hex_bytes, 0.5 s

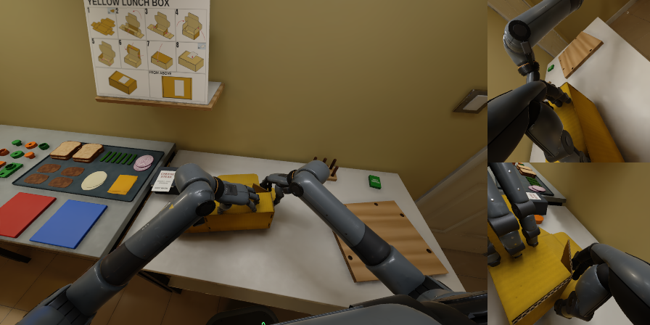R 99 593 385, -21 96 -20, -53 6 85, 45, tips 17 16 123, 26 77 125, 6 78 124, -15 78 121. L -19 534 302, 1 99 17, -99 4 -16, 96, tips 18 12 121, 28 -100 125, 6 -107 124, -18 -107 121. Base. Camera 1504, 0 72 69, 100 0 0

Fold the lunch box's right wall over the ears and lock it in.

81080C80C83280080183D8008008007FD8148058008008008008008008008008008008008001F37EA803802800800800800800800800800800800800800
